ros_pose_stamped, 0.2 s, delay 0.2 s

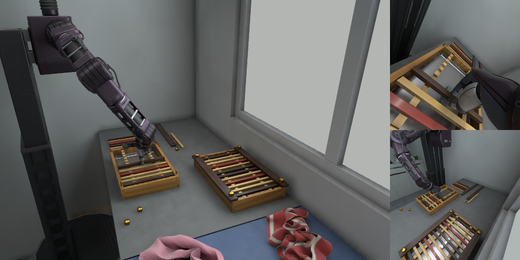R 262 -353 63, 3 5 -100, 18 98 5, 0, tips 12 30 104, 13 48 105, 5 37 55, -8 33 50, -17 32 46. Base. Camera -52 -1330 614, 47 80 -38, 86 -51 -1
pose: {position: {x: 0.2620, y: -0.3534, z: 0.0626}, orientation: {x: 0.093, y: 0.995, z: 0.025, w: 0.012}}
gripper: {position: 0.0004}
thumb: {thumb_x: 0.0122, thumb_y: 0.0295, thumb_z: 0.1039}
index: {index_x: 0.0134, index_y: 0.0482, index_z: 0.1048}
middle: {middle_x: 0.0053, middle_y: 0.0369, middle_z: 0.0545}
ring: {ring_x: -0.0079, ring_y: 0.0334, ring_z: 0.0495}
little: {little_x: -0.0171, little_y: 0.0322, little_z: 0.0456}
base: {forward: 0.0000, left: 0.0000, turn_left: 0.000}

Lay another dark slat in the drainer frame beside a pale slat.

pose: {position: {x: 0.2622, y: -0.3533, z: 0.0535}, orientation: {x: 0.092, y: 0.995, z: 0.025, w: 0.005}}
gripper: {position: 0.0000}
thumb: {thumb_x: 0.0134, thumb_y: 0.0412, thumb_z: 0.1000}
index: {index_x: 0.0151, index_y: 0.0383, index_z: 0.1009}
middle: {middle_x: 0.0053, middle_y: 0.0368, middle_z: 0.0544}
ring: {ring_x: -0.0080, ring_y: 0.0336, ring_z: 0.0492}
little: {little_x: -0.0166, little_y: 0.0320, little_z: 0.0457}
